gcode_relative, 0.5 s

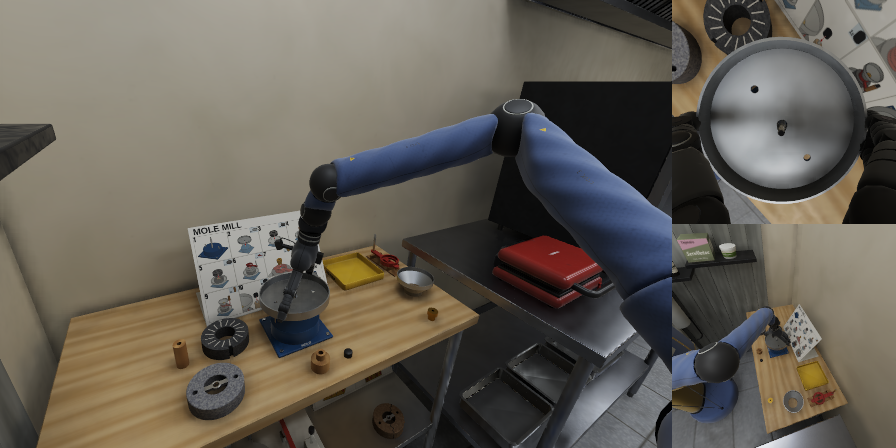R 836 -13 128, 13 18 -98, 76 -65 -2, 152, tips 0 -112 163, 15 106 168, -15 107 167. Base. Camera 146 287 666, 78 -49 -39, -51 -86 5

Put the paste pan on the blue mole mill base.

G91 G1 X0.6 Y0.7 Z-50.0
